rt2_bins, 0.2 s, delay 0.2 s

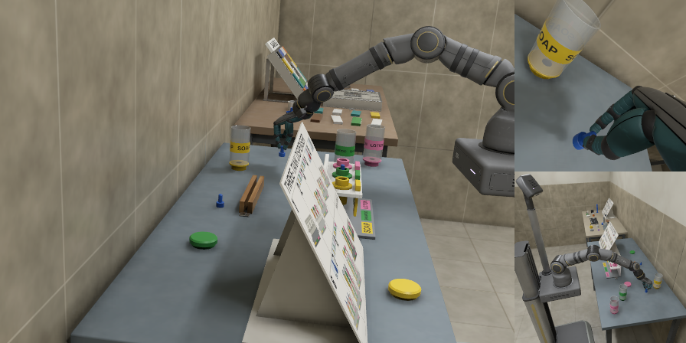R 663 -164 66, 1 0 -100, 83 -56 1, 0, tips 13 30 105, 14 48 106, 6 37 58. Base. Camera 683 1686 539, 3 -96 -29, -100 -5 6

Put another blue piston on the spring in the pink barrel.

0 112 160 141 128 128 136 255 128 128 128 128 128 128 128 128 128 128 128 128
